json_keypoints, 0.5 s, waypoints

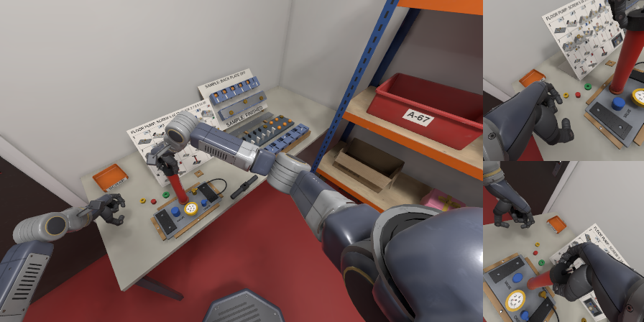R 583 94 1004, 0 -1 -100, 69 72 -1, 39, tips 15 19 124, 24 72 125, 6 73 125, -10 42 57, -22 41 51. L 526 286 892, 1 -34 -94, -100 -3 0, 19, tips 17 -23 106, 17 -71 108, 6 -43 74, -10 -40 66, -21 -39 60. Base. Camera 110 -24 1499, 64 -21 -74, -31 -95 0
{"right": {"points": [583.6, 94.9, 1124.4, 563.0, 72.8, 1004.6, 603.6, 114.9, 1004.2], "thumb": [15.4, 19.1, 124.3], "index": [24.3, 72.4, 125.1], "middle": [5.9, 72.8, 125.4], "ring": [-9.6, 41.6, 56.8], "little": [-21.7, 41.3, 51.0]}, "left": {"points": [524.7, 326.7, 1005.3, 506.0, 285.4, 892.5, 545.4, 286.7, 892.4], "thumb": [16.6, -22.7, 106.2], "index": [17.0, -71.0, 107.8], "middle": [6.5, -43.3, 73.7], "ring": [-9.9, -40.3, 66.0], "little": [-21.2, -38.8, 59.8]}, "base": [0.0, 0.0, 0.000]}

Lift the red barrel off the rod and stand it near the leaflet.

{"right": {"points": [583.8, 93.8, 1126.6, 572.2, 76.1, 1006.5, 596.6, 112.1, 1006.7], "thumb": [18.6, 55.4, 112.2], "index": [21.9, 54.7, 120.3], "middle": [6.1, 55.0, 119.2], "ring": [-10.1, 42.1, 56.3], "little": [-21.4, 41.4, 50.7]}, "left": {"points": [524.6, 327.1, 1005.4, 505.9, 285.8, 892.5, 545.4, 287.1, 892.4], "thumb": [16.2, -21.9, 106.5], "index": [17.2, -71.7, 108.2], "middle": [6.5, -43.3, 73.8], "ring": [-9.9, -40.1, 65.3], "little": [-21.0, -38.7, 59.9]}, "base": [-0.1, 0.0, 0.000]}
